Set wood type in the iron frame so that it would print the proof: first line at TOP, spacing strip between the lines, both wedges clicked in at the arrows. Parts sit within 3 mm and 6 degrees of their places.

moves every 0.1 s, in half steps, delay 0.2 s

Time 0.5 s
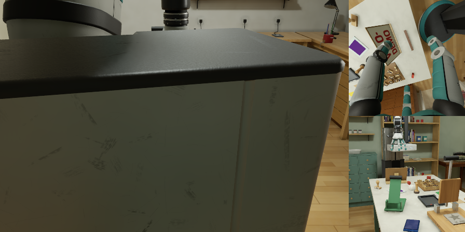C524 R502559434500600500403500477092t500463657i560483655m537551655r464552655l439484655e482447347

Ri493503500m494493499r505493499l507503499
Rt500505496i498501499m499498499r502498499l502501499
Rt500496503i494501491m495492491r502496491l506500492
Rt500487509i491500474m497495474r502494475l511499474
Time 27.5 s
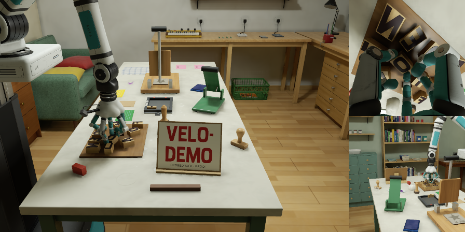C524 R441632502500600501531499595037t500455647i525492609m510514647r490514648l475492608e411472510

Rt500506499m497493499r504494497
Rt500508498m496492498r504493496
Rt500509497m496492497r504492495
Rt500511497m497492495r503493495
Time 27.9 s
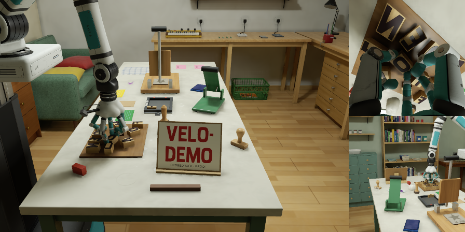C524 R441632502500600501531499595033t500455647i525492609m508512648r492512647l475492608e411472510

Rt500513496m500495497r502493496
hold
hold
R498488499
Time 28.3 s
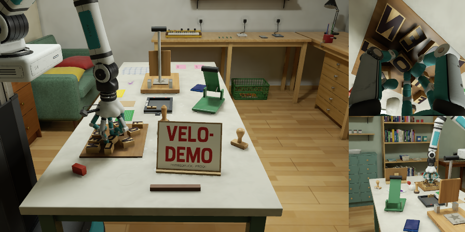C524 R441632502500600501531499595033t500456647i525492609m508512648r492512646l475492608e411472510

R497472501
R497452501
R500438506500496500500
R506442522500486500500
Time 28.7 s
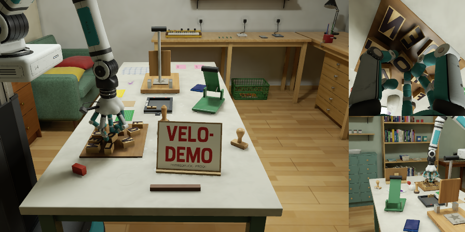C524 R441626503500600501531499595033t500456646i525492609m509513648r493513647l475492608e407467511

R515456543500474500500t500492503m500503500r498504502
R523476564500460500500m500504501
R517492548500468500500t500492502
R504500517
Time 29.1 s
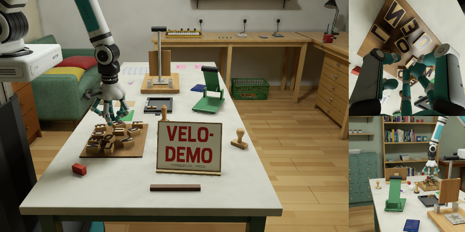C524 R444616512500600500512500599028t500460646i525492609m508510646r492509645l475492608e401461518

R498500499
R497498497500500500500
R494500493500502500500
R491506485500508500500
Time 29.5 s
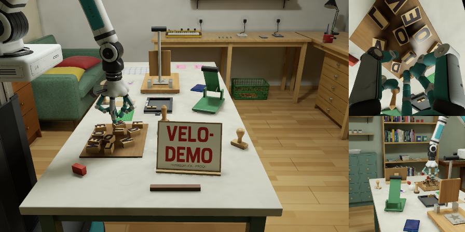C524 R445616514500600500506500600031t500457646i525492609m508511647r491511646l475492608e402461519

R482514471500516500500
R472520458500522500500
R472524458500522500500
R478524465500518500500
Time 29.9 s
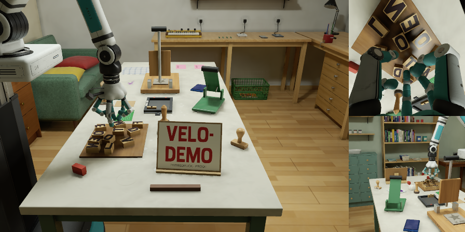C524 R441620508500600500517500599031t500457646i525492609m508511647r491511646l475492608e403463515

R485520479500510500500
R493512491
hold
R498500499
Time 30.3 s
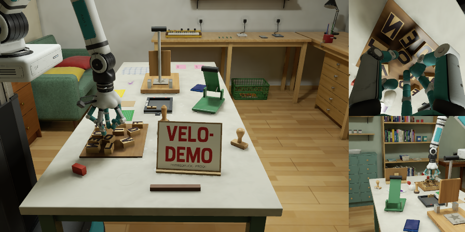C524 R438624503500600500525500597031t500457646i525492609m508511647r491511646l475492608e405465511

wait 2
Rt500494500m503504500r498504500
Rt500490500m504505500r497505500
Rt500491500m504505500r496506500
Rm503504500
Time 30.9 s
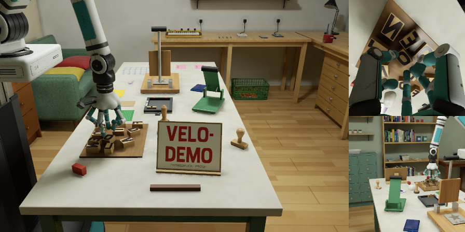C524 R438624503500600500525500597036t500454646i525492609m510513646r491513646l475492608e405466511

hold
hold
hold
hold
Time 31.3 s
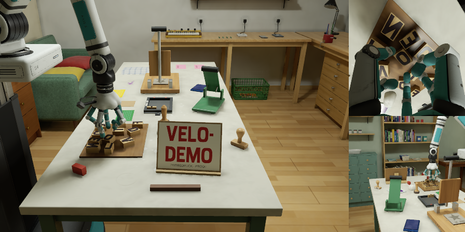C524 R438624503500600500525500597049t500447646i525492609m513518646r487518646l475492608e405466511

hold
R500512500501502498500
R502524501
R500528500
R497526501498500499500
R498520499
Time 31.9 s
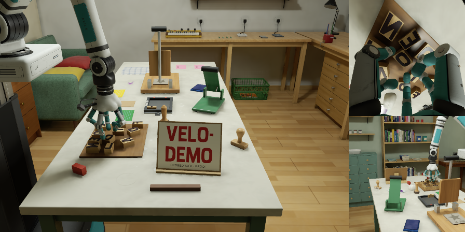C524 R439628503500600501526499597049t500447646i525492609m513518646r487518646l475492608e409469511

R498510499
R498504499
hold
R498498499
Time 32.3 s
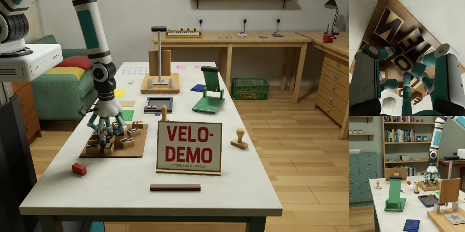C524 R438632503501600500526500597049t500447646i525492609m513518646r487518646l475492608e411471510

hold
Rt500510500m496495500r504495500
hold
Rm496495500r504495500
Rr502497500
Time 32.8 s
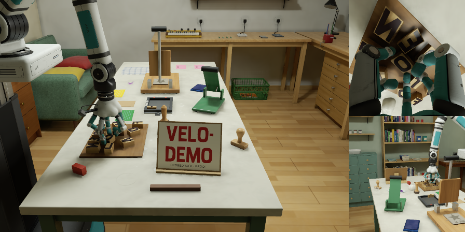C524 R438632503501600500526500597042t500452647i525492609m512516647r489516647l475492608e411471510

Rt500504500m497495499r503495500
Rt500506500m496494499r503494499
Rt500508499m496493498r503493498
Rt500510498m496492497r503492497
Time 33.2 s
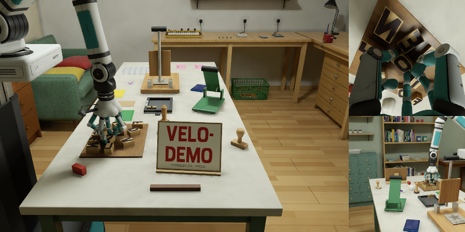C524 R438632503501600500526500597034t500455647i525492609m509513648r491513648l475492608e411471510

Rt500512497m496492495r503491495
Rt500513496m498493496r502493496
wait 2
R498488499
R498474499
R499452502
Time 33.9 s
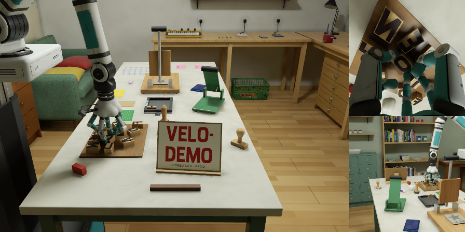C524 R438632503501600500526500597033t500456647i525492609m508512648r491512648l475492608e410470510

R500438506500496500500
R506442522500486500500
R515456541502474501500
R526476567502458501500
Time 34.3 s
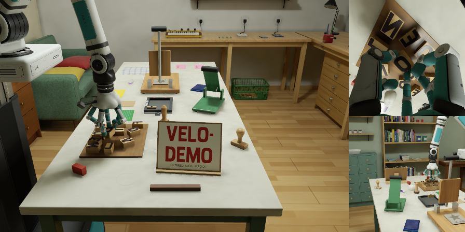C524 R439621504501600500524500597033t500456647i525492609m508513648r491513648l475492608e402462514

R535490588500446500500
R539496603500434500500
R543498609500428500500
R542500611500426500500
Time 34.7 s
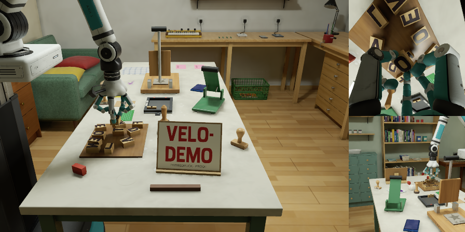C524 R445616521501600500489500599033t500456647i525492609m508513648r491513648l475492608e402462525

R542498611502424501500
R542498611502424501500
R542498611503424499500
R542498611503424499500
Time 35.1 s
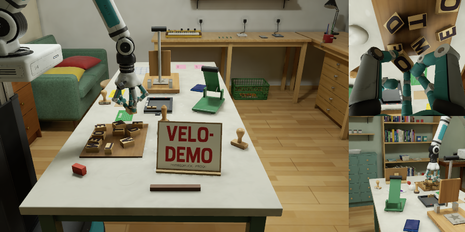C524 R455616546500600499436501577033t500456647i525492609m508513648r491513648l475492608e406466539

R544498607503426499500
R541504599501434498500
R535510588501444498500
R524522567502458501500
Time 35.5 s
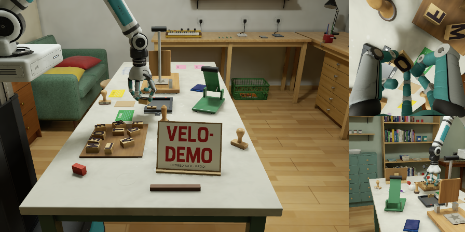C524 R465617571500600499404500530033t500456647i525492609m508513648r491513648l475492608e409472551

R515534543502474501500
R507532520503488499500
R502520505501496498500
R499508497
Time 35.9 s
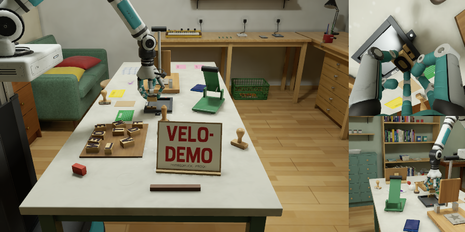C524 R470623585500600499400500502033t500456647i525492609m508513648r491513648l475492608e413480558

hold
hold
hold
hold
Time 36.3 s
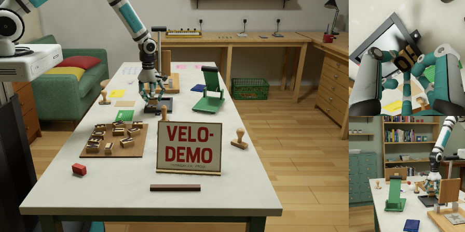C524 R470625585500600500400500501033t500456647i525492609m508513648r491513648l475492608e414481558

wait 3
R498508499502498501500
R498518499
R496522498
R497522497
R495514496
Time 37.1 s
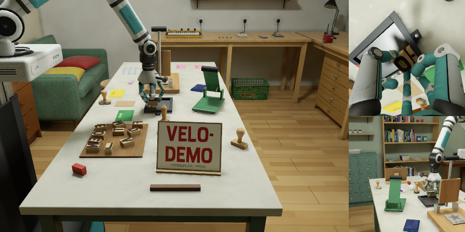C524 R470628585500600500400500500033t500456647i525492609m508513648r491513648l475492608e415483558

R492506492
R492502492
R493500495
R495500496
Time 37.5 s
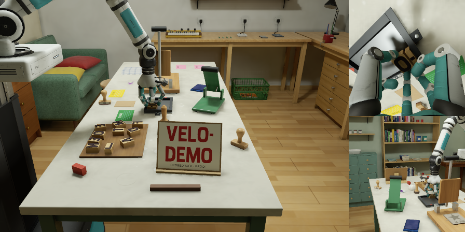C524 R469631584500600500400500500033t500456647i525492609m508513648r491513648l475492608e416485558

hold
hold
hold
Rt500483499m504505500r496505500
Rt500482499
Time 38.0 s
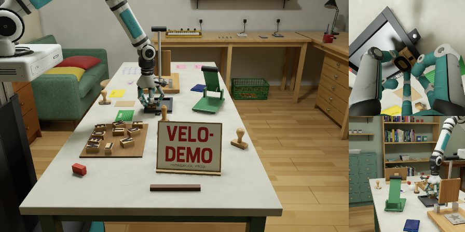C524 R469631584500600500400500500033t500456647i525492609m508513648r491513648l475492608e416485558

Rt500481499
Rt500496500m503505500r498504500
Rt500505500m502502499r499502500
Rt500509501r499501499
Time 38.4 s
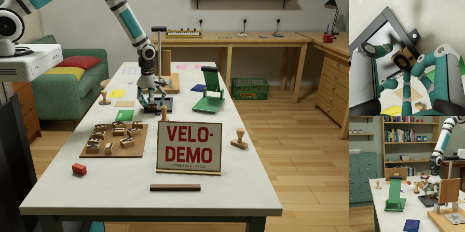C524 R469631584500600500400500500054t500438646i525492609m512517647r488517648l475492608e416485558

hold
hold
Rt500501500
hold
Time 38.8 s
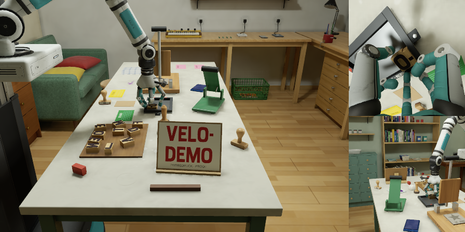C524 R469631584500600500400500500050t500446647i525492609m513518647r487518647l475492608e416485558

hold
R498486499
R498472499
R497452497
R497438492500502500500
R491444475500510500500
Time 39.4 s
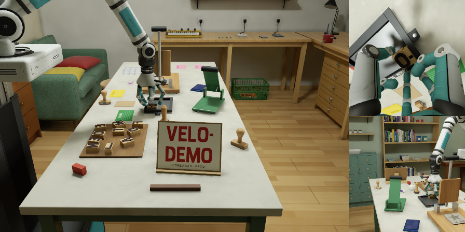C524 R469627584500600500400500500050t500447647i525492609m513518647r487518647l475492608e414480557

R485460453500518500500
R479478426500526500500
R473490404500536500500
R468496391500546500500
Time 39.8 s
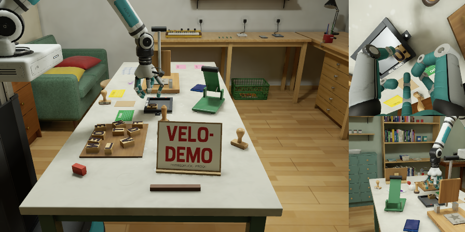C524 R466617576500600500401500510050t500447647i525492609m513518647r487518647l475492608e409472551

R465498386500554500500
R464500383499558502500
R465498381499560502500
R465498381500560500500
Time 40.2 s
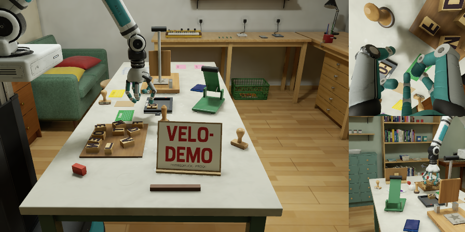C524 R460616552500600501411500546050t500447647i525492609m513518647r487518647l475492608e407466538

R464498383500562500500
R464500383497562501500
R467500382497560501500
R465498381499558502500
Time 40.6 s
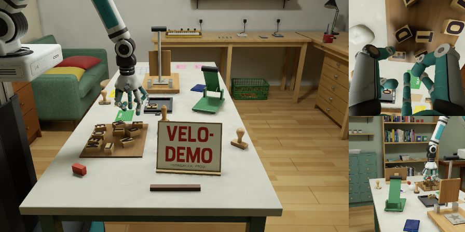C524 R452616526500600501442499582050t500447647i525492609m513518647r487518647l475492608e404463524

R466498384499554502500
R468504391497546501500
R471510403498538499500
R480522429498528499500
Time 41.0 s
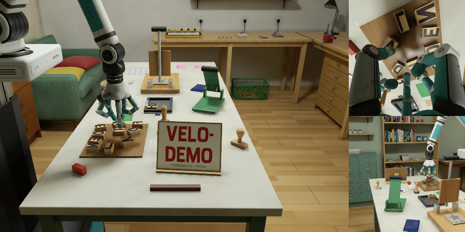C524 R445617500500600501482499598050t500447647i525492609m513518647r487518647l475492608e401463510

R488534452497516501500
R493532475497508501500
R497520492
R498510499
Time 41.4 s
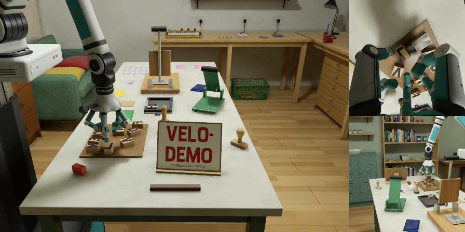C524 R441622486500600501500499600050t500447647i525492609m513518647r487518647l475492608e404467502

hold
hold
hold
hold
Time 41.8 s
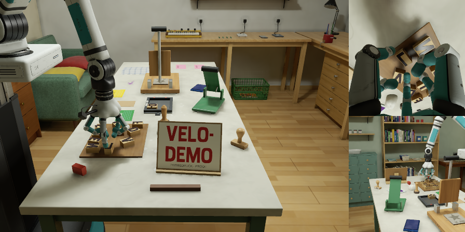C524 R441625486500600500501500600050t500447647i525492609m513518647r487518647l475492608e405468502

hold
R497498501
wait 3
R499510502
R498522504500502500500
R498528504
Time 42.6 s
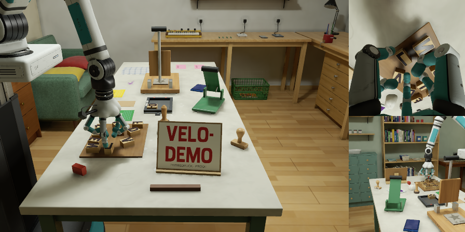C524 R441625486500600500501500600050t500447647i525492609m513518647r487518647l475492608e405469501

R499526502
R498518499
R498510499
hold
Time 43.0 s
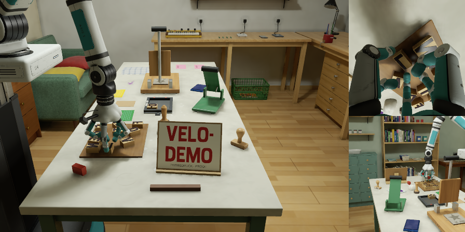C524 R441631487500600500501500600050t500447647i525492609m513518647r487518647l475492608e409473500

hold
hold
Rt500511500m496495500r504495500
hold
Rm496495500r504495500
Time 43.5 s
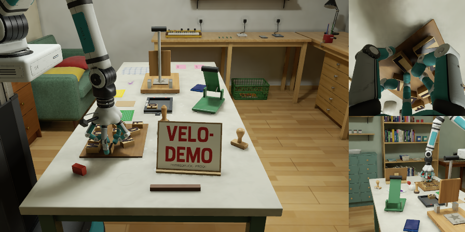C524 R441632487500600500502500600049t500447647i525492609m513518647r487518647l475492608e409473500

Rm497496500r502496500
Rt500503499m497494499r503494499
Rt500504498m496493498r504493498
Rt500506498m496492497r504492497
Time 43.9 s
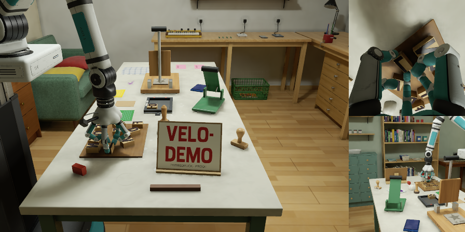C524 R441632487500600500502500600036t500456647i525492609m509514648r490514648l475492608e409473500

Rt500509497m496492496r504492496
Rt500512497m497492496r503492495
Rt500514497m499494496r502494496
hold
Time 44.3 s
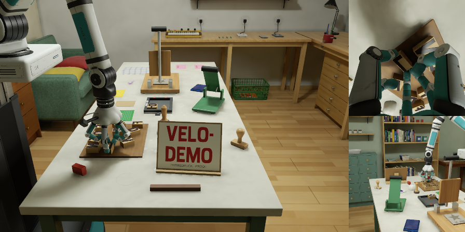C524 R441632487500600500502500600032t500455647i525492609m508511647r492511647l475492608e409473500

hold
R498488499
R498472499
R499452502
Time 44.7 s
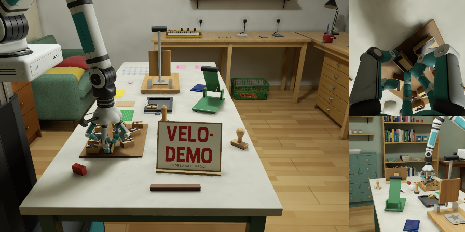C524 R441632487500600500502500600033t500456647i525492609m508512647r492512647l475492608e409473500

R501438507500498500500
R505442528502490501500
R511456550502482501500
R521476578500472500500
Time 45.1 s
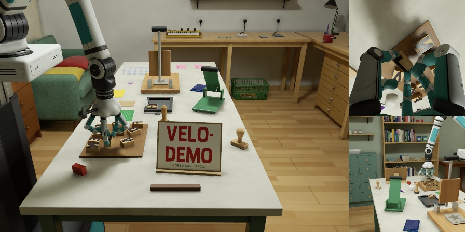C524 R442621488500600500500500600033t500456647i525492609m508512647r492513647l475492608e402464505

R528492603500464500500
R531498617500454500500
R531498622501446498500
R531498623503442499500
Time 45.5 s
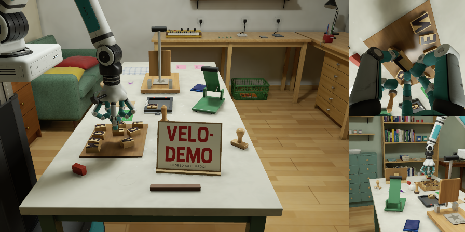C524 R447616507500600500476500597033t500456647i525492609m508512647r492513647l475492608e403463518

R531498623502438501500
R533498622503438499500
R533498622503438499500
R533498622503438499500
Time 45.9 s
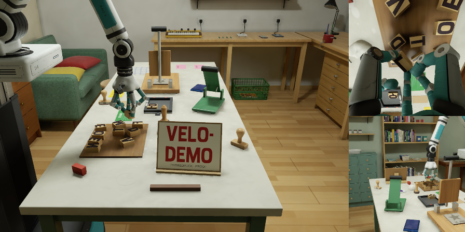C524 R454616535500600499436500577033t500456647i525492609m508512647r492513647l475492608e406465533

R533500624503438499500
R535498623503442499500
R534500621502446501500
R530504615502452501500
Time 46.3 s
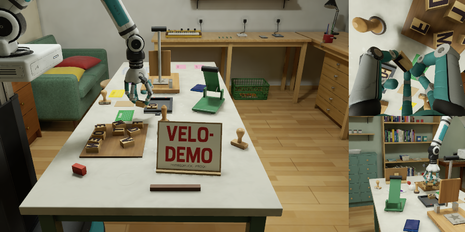C524 R462616563500600500408500539033t500456647i525492609m508512647r492513647l475492608e408470547

R528510603503462499500
R521522578503474499500
R513534551501482498500
R505532524501490498500
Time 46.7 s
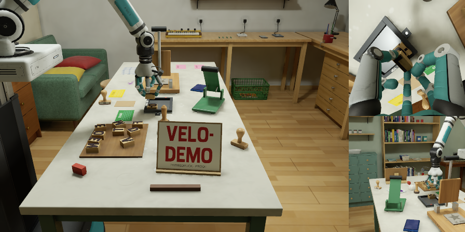C524 R469618587500600500400500507033t500456647i525492609m508512647r492513647l475492608e411478559

R501520507
R498508499
hold
R499498497
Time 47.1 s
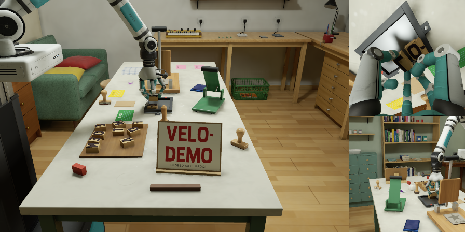C524 R470624592500600500400500500033t500456647i525492609m508512647r492513647l475492608e413483561

hold
hold
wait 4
R497508497500502500500
R497518497500504500500
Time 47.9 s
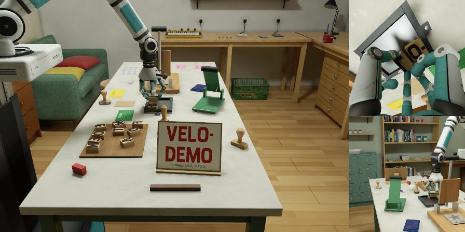C524 R470625592500600500400500501033t500456647i525492609m508512647r492513647l475492608e413483561

R499522497
R497522497
R493514495
R492506494
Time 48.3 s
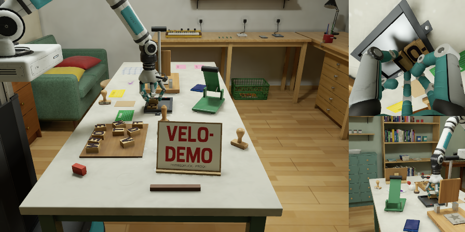C524 R470629592500600500400500502033t500456647i525492609m508512647r492513647l475492608e415486562

R492502494
R493500495
R495498496
hold
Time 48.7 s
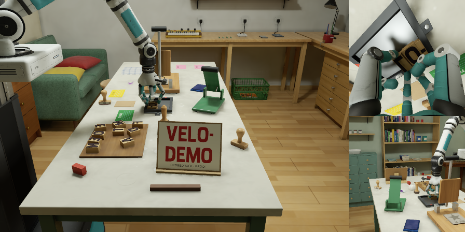C524 R469631591500600500400500502033t500456647i525492609m508512647r492513647l475492608e415486562

hold
Rt500483499m504505500r496505500
Rt500482499
Rt500481499m504505500
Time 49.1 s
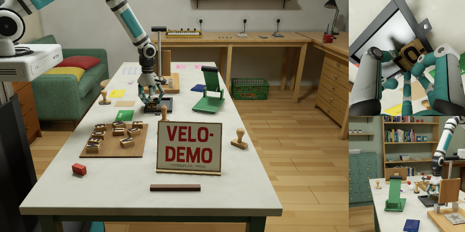C524 R469631591500600500400500502035t500454647i525492609m508512646r492513647l475492608e415486562

Rt500496500m503505500r497505500
Rt500506501m502502500r498502500
Rt500509501
hold
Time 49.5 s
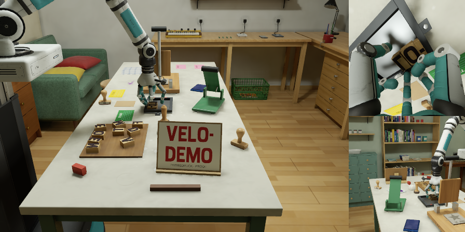C524 R469631591500600500400500502053t500440646i525492609m513518646r488518647l475492608e415486562

Rt500503500
hold
hold
R499488497
R499474497
